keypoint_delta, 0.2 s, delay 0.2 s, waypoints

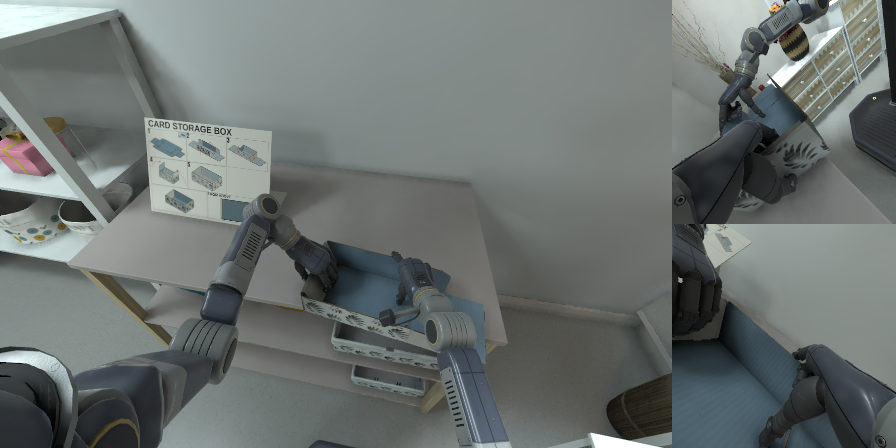R 158 621 411, -11 87 47, -6 -48 88, 75, tips 15 -13 122, 15 110 121, 7 44 75, -10 40 66, -21 39 59. L -47 634 401, 12 99 -6, -90 14 41, 31, tips 15 -26 123, 21 -73 126, 4 -72 125, -12 -69 121, -27 -71 109. Base. Camera 1463, 0 72 70, 100 0 0

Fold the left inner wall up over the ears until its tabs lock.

R501513503497495503498515479t501497499i502481505m500504504r501500500l501501499 L494500503523496491479503510t501488497i500511497m500507498r500504500l500504500 B500500500
